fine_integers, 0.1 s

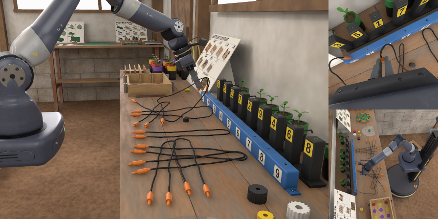R 662 209 116, 44 -7 -89, -15 -99 1, 11. Base. Camera 391 -924 373, 12 95 -30, 99 -12 0
66172,20909,11638,30100,-2218,7106,1061,0,0,0

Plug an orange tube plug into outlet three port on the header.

68386,18858,11955,29862,-784,9143,24,2,-7,2
